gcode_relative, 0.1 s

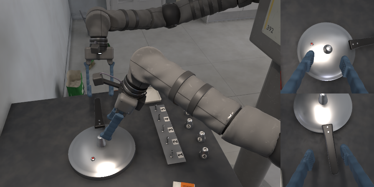R 698 -84 108, 10 46 -88, 99 -1 11, 60. L 680 117 133, 42 -17 -89, -35 -94 1, 60. Camera 685 650 666, -14 -77 -62, -98 19 -2

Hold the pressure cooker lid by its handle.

T1 G91 G1 X0.3 Y-0.4 Z-0.4 A-0.7 B0.1 C0.0 S60.1
T2 G91 G1 X0.9 Y-0.7 Z-0.9 A0.3 B0.0 C-0.1 S60.1
